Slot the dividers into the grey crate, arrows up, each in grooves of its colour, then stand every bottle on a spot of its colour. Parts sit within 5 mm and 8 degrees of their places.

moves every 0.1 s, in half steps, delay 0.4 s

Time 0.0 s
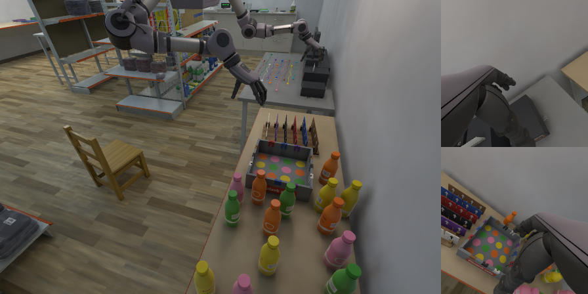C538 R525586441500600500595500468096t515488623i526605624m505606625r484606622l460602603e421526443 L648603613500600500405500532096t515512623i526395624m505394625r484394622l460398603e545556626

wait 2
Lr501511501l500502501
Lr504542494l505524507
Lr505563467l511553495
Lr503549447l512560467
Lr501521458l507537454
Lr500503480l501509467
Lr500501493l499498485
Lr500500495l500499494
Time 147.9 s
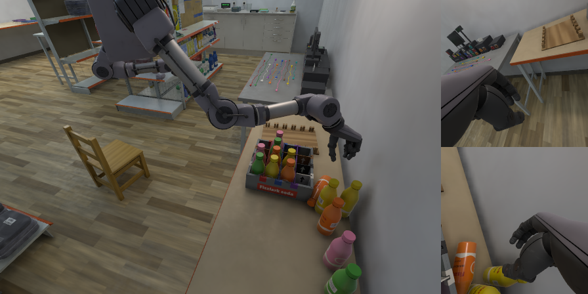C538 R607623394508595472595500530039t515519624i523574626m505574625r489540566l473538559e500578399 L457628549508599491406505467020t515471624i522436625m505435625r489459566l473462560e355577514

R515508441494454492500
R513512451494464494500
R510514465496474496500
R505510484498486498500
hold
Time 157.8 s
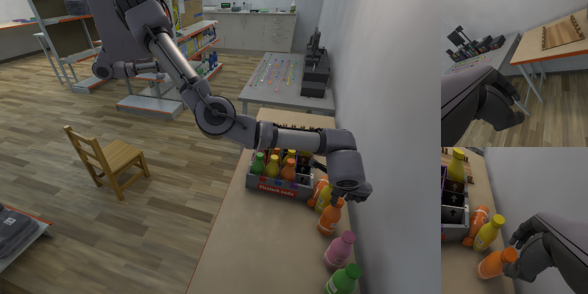C538 R591632354500600500585500552033t515522624i523570626m505571625r489540566l473538559e497562363 L457628549508599492406505467020t515471624i522436625m505435625r489459566l473462560e356577514

R500500500t501500500i500498500m500499500
Rt501513497i500494498m500495498r500500499l500500499
Rt502525492i499488495m500490495r500500497l500500497
Rt503533488i499484494m500486493
R500498500t503531489r500500497l500500498
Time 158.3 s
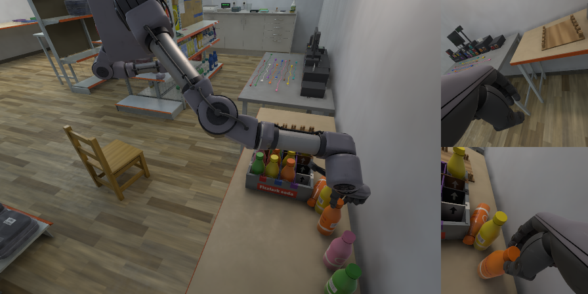C538 R591634354500600500585500552025t515524624i522564626m505564626r489540566l473538559e498562364 L457628549508599492406505467020t515471624i522436625m505435625r489459566l473462560e356577514

R500486498i499482494m500485494r500500497l500500498
R502468498l500500498
R502434496t504531488r500500497l500500498
R502402498
R500380498r500501497l500501498
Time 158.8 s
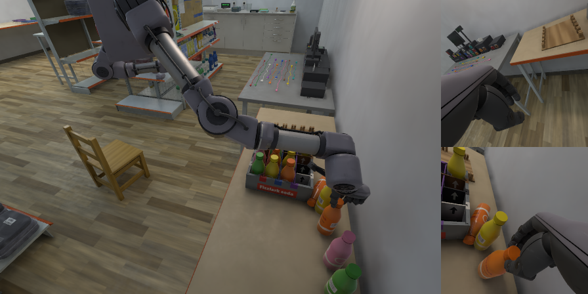C538 R591634354500600500585500552021t514527624i522563625m505564625r489540562l473538556e498562364 L457628549508599492406505467020t515471624i522436625m505435625r489459566l473462560e355577514

R500366502
R495372514
R488380533t505531488m500485493r500501498l500501499
R476410564
R468434596
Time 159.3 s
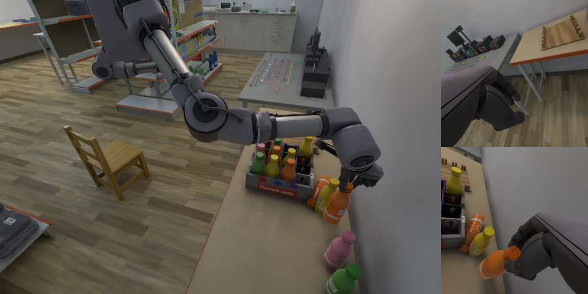C538 R591611354500600499585500552021t514527624i522563626m505563625r488541558l473538553e492556353 L457628549508599491406505467020t515471624i522436625m505435625r489459566l473462560e355577514

R465464620r500501499l500501499
R470484630
R482500635
R498506636
R514514633
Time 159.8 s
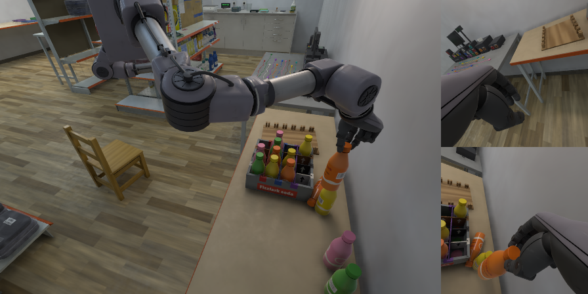C538 R585587370500600499585500552021t515527624i522563626m505563625r488542556l472539552e486538339 L457628549508599491406505467020t515471624i522436625m505435625r489459566l473462560e355577514

R526524631
R531544620
R530558602
R520566569
R512560535
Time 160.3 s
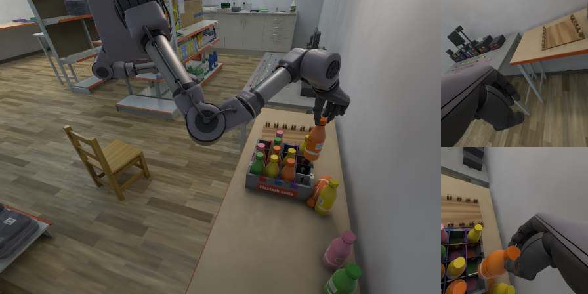C538 R584588405500600500586500552021t515527624i522563626m505563625r488543555l472540551e490566362 L457628549508599492406505467020t515471624i522436625m505435625r489459566l473462560e356577514

R504538508
R502514500
hold
hold
R502514502
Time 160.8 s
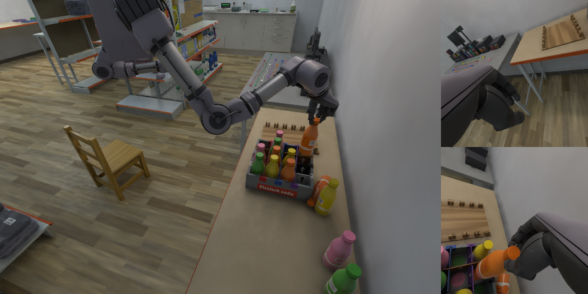C538 R589603424499600500585500552021t515527624i522563626m505563625r488543555l472540551e495581395 L457628549508599492406505467020t515471624i522436625m505435625r489459566l473462560e356577514

R504536504502500502500
R502566504
R500584500
R500596498
R500592500500500498500
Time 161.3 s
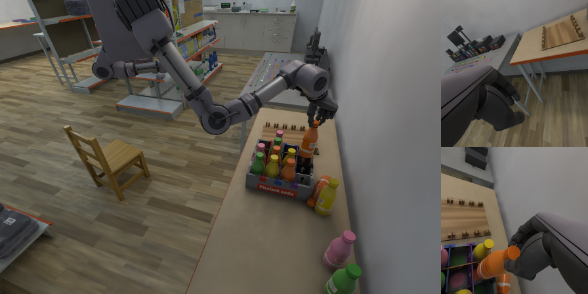C538 R589606425500600500585500552021t515527624i522563626m505563625r488543555l472540551e494581396 L457628549508599491406505467020t515471624i522436625m505435625r489459566l473462560e355577514

R500568500
R500542500
R502518500
hold
hold
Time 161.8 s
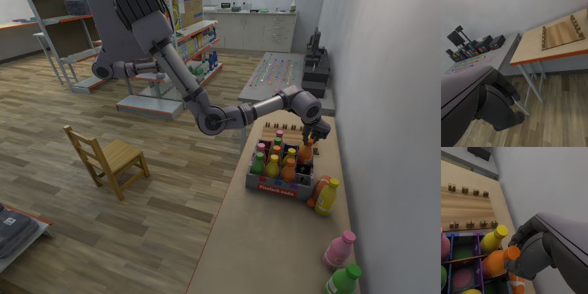C538 R589629425499600501585500552021t515527624i522563626m505563625r488543555l472540551e491584400 L457628549508599492406505467020t515471624i522436625m505435625r489459566l473462560e356577514

hold
Rt502516496i499491497m500492497
R500496498t500501500i500499500m500499500
Rt500499500i500501500m500501500
hold
Rt500500499i500501500m500501500
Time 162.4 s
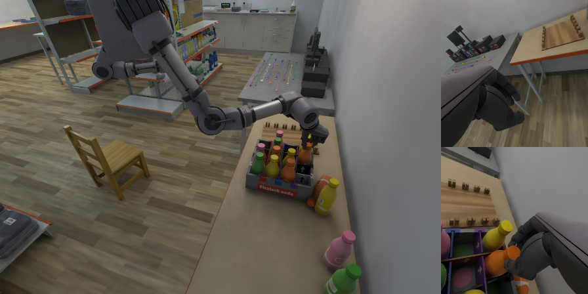C538 R590633425499600501585500552021t515527624i522563626m505563625r488543555l472540551e490584401 L457628549508599492406505467020t515471624i522436625m505435625r489459566l473462560e356577514

Ri500501500
Rt500496499i500505499m500505499r500500501
Rt500493500i501509499m500508499r500498505l500499504
Rt500494501r500499505l501498505
Rt500498501r500499505l501498506
R500488500t500501500i500501500r500499505l500499504
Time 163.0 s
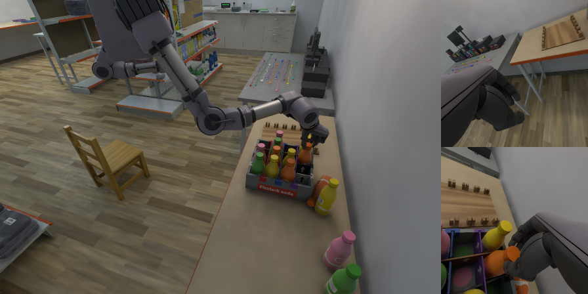C538 R590632425500600501585500552026t515524624i522566626m505566626r488543555l472540551e490584401 L457628549508599492406505467020t515471624i522436625m505435625r489459566l473462560e356577514

R500464496500502500500t500502500r500499505l500500503
R499454480500510500500r500499504l500500502
R495462452500518500500
R491480420500528500500
R490492392500538500500
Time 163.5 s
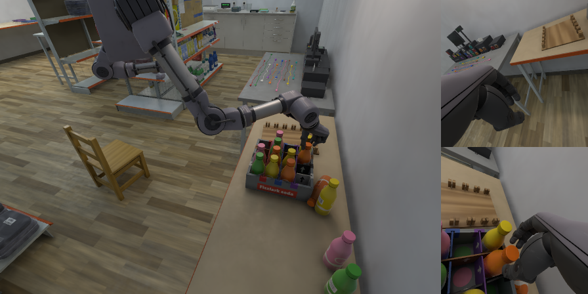C538 R590631425500600501585500552040t515518624i523574625m505573625r489541562l473538557e490584400 L457628549508599492406505467020t515471624i522436625m505435625r489459566l473462560e355577514

R489500380500544500500
R489500374500548500500
R489500374500548500500
R489500376500548500500
R489500376498546500500
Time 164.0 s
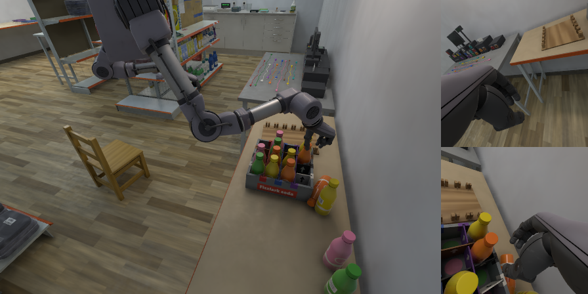C538 R588623409500600501594500534039t515520624i523574625m505574625r489540566l473538559e486583388 L457628549508599491406505467020t515471624i522436625m505435625r489459566l473462560e355577514

R489500376498546500500
R489502374500548500500
R491500376500548500500
R489500374498548500500
R489502374498548500500
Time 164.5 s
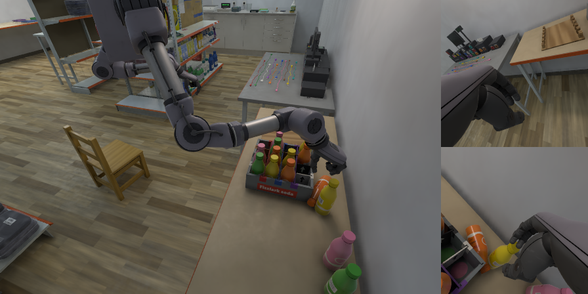C538 R585623376500600501600500490039t515520624i523574625m505574625r489540566l473538559e479576366 L457628549508599491406505467020t515471624i522436625m505435625r489459566l473462560e355577515

R488502372498548500500
R491502374498548500500
R491504378498546500500
R489508380500546500500
R490508396500538500500
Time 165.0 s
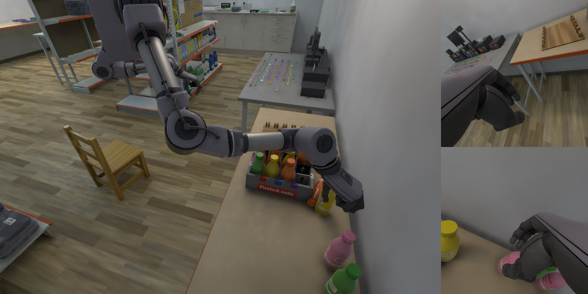C538 R582624342500600501586500449039t515520624i523574625m505574625r489540566l473538559e478566354 L457628549508599491406505467020t515471624i522436625m505435625r489459566l473462560e355577514

R493512422498528500500
R495512454498516502500
R499508484498506502500
hold
hold
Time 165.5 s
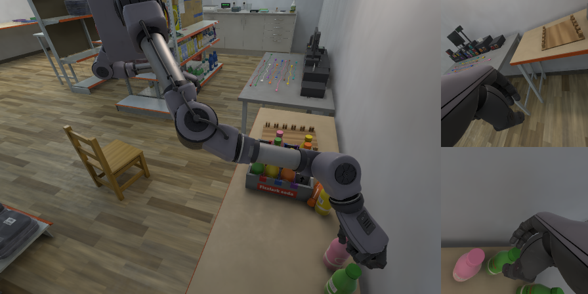C538 R579625310501600501558500419039t515520624i523574625m505574625r489540566l473538559e487562354 L457628549508599491406505467020t515471624i522436625m505435625r489459566l473462560e355577514

hold
hold
R500512502
R500524502t500501500i500499500m500499500
R502534502500500498500t500505500i500496500m500496500
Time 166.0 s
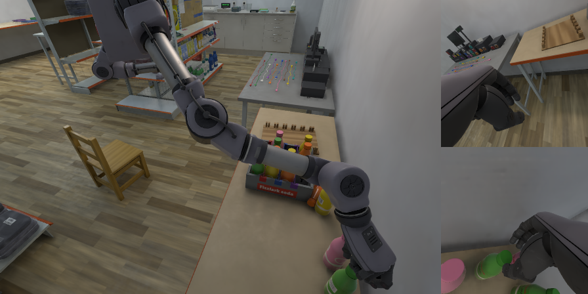C538 R579626304500600500552500415039t515520624i523574625m505574625r489540566l473538559e492561358 L457628549508599492406505467020t515471624i522436625m505435625r489459566l473462560e355577514

R502536502i500496500
R500526502t500504500i500496500m500496500
Rt500504500i500496500m500496500
Rt500504500i500496500m500496500
Rt500504500i500496500m500496500
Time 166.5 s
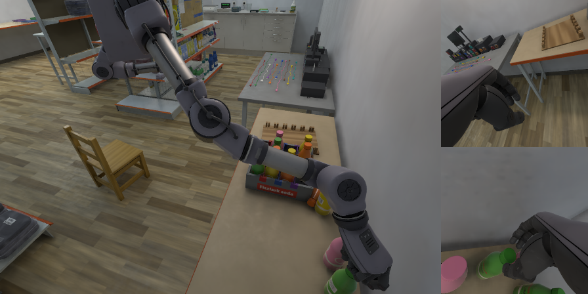C538 R579631304500600500552500415036t515521624i523573625m505572625r489540566l473538559e494563361 L457628549508599492406505467020t515471624i522436625m505435625r489459566l473462560e356577514

Rt500499500i500496500m500501500
Rt500501500i500499500m500499500
Rt501514497i500495499m500494498r500500499l500500499
Rt502524492i499491497m500489496r500500497l500500497
Rt502520493m500491496
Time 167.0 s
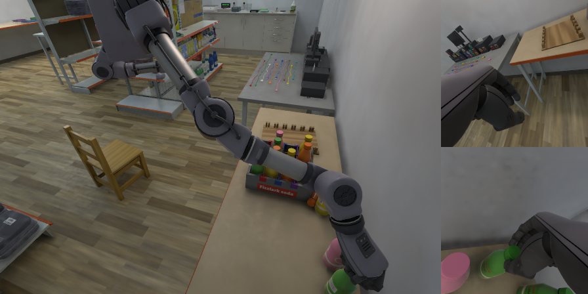C538 R579634304500600500552500415025t515527625i522567625m505567625r489540566l473538559e496563363 L457628549508599491406505467020t515471624i522436625m505435625r489459566l473462560e356577514

Rt502521493i499489497m500489496r500500497l500500498
Rr500500497l500500498
R498498500l500500498
Rr500500497l500500498
hold
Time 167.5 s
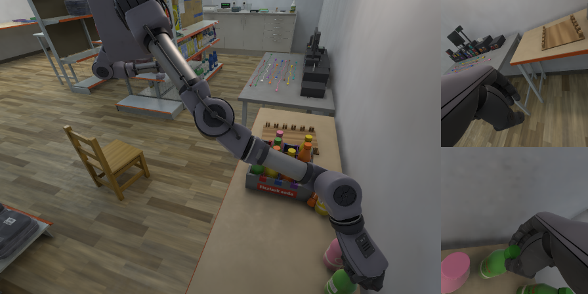C538 R579634305500600500552500415022t515529624i522566625m505566625r489540563l473538557e496563363 L457628549508599492406505467020t515471624i522436625m505435625r489459566l473462560e355577514

Rr500501497l500501498
hold
R502494498
R502486498r500501499l500501498
R502464498
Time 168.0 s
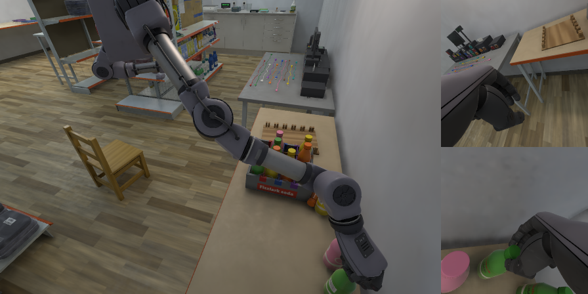C538 R578634305500600500552500415022t515529624i522565625m505566625r489540559l473538554e495564363 L457628549508599492406505467020t515471624i522436625m505435625r489459566l473462560e356577514

R502440498
R502408496t503524492i499488496m500488495r500501499l500501499
R500382498t504527490i499486495m500486494
R500370498t504530488i499485494m500485493
R500368500i499485495
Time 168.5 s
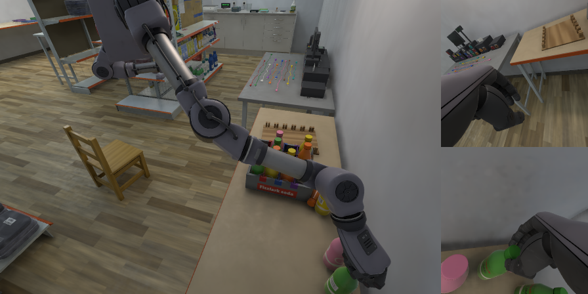C538 R579629304500600500552499415022t515529624i522565625m505566625r488542557l472539551e493563361 L457628549508599492406505467020t515471624i522436625m505435625r489459566l473462560e356577514

R503384516m500485494
R502406542
R500438576502500502500
R500466608
R499486626
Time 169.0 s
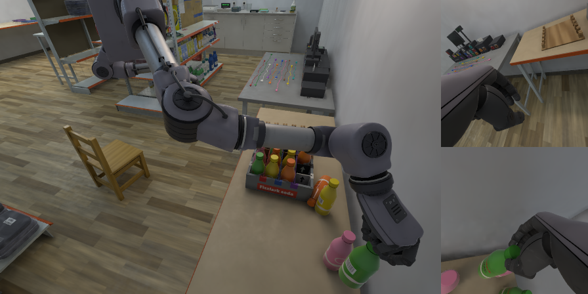C538 R579599304501600499552499415021t515529624i522565625m505566625r488543556l472540550e484547342 L457628549508599491406505467020t515471624i522436625m505435625r489459566l473462560e355577515

R500496634
R502498634
R504498634
R504498636
R502498632
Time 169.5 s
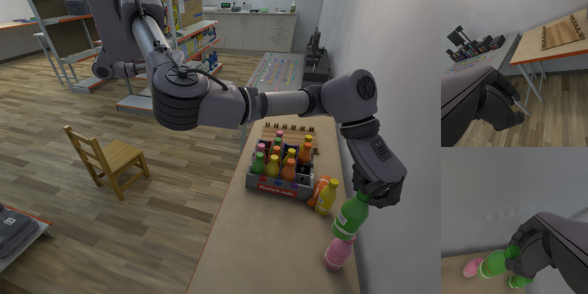C538 R579588329500600499552499415021t515530624i522565625m505566625r488543556l472540550e482536337 L457628549508599492406505467020t515471624i522436625m505435625r489459566l473462560e356577514

R502498634
R502500634
R502500636
R502500636
R502500630
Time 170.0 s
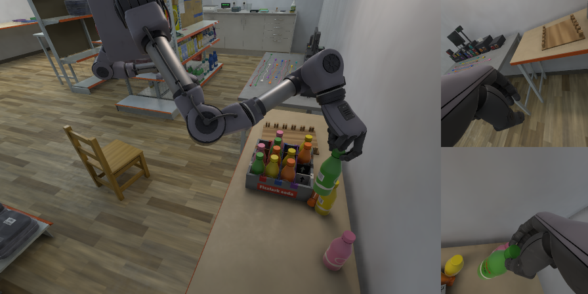C538 R579587361500600500552500415021t515530624i522565625m505566625r488543556l472540550e490568364 L457628549508599492406505467020t515471624i522436625m505435625r489459566l473462560e356577514

R502498628
R500498630
R500498630
R502500632
R502500630
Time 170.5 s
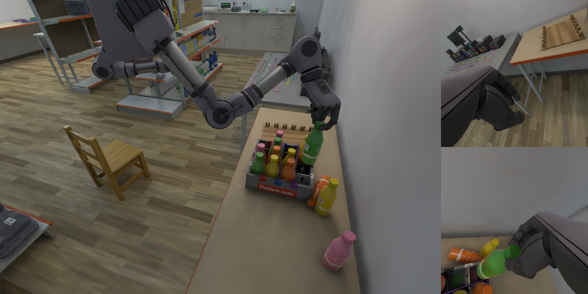C538 R579587400500600500552500415021t515530624i522565625m505566625r488543556l472540550e497581404 L457628549508599492406505467020t515471624i522436625m505435625r489459566l473462560e356577514

R501498614
R501498584
R501498552
R501500522
hold
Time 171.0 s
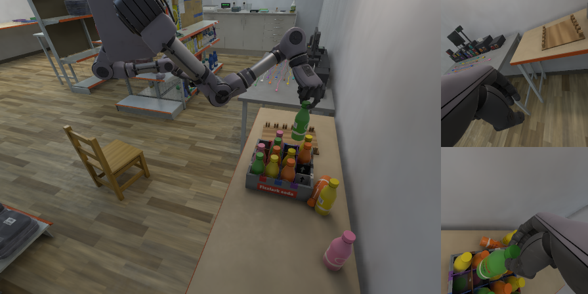C538 R579587434500600500552500415021t515530624i522565625m505566625r488543556l472540550e496577438 L457628549508599492406505467020t515471624i522436625m505435625r489459566l473462560e356577514

hold
hold
hold
R502522498
R502548498
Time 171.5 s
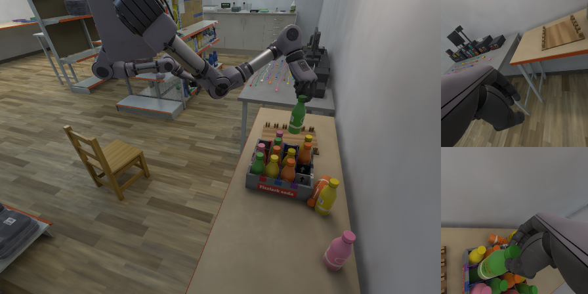C538 R579588444500600500552500415021t515530624i522565625m505566625r488543556l472540550e495574447 L457628549508599492406505467020t515471624i522436625m505435625r489459566l473462560e356577514

R502578498
R500600500
R500610500
R500612498
R500606498
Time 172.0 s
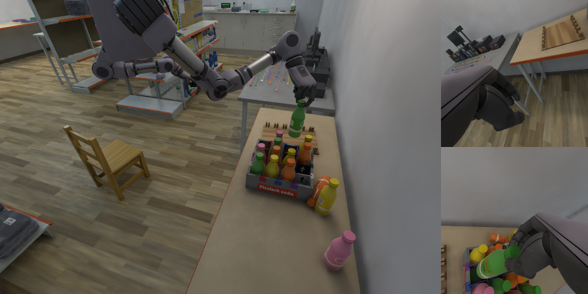C538 R580592443500600500552500415021t515530624i522565625m505566625r488543556l472540550e494575446 L457628549508599491406505467020t515471624i522436625m505435625r489459566l473462560e356577514

R500604500
R500578502
R500548500t505529489m500484493
R502518500
hold
